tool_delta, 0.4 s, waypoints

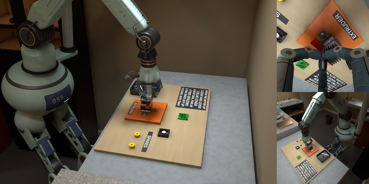R 24 623 1040, 0 100 0, 2 0 100, 7, tips 0 -10 131, 10 6 131, -10 6 131. Base. Camera 717, -1 49 87, 100 3 0

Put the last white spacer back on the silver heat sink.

R500500499500500500502t500498500i502501500m498501500 B500500500
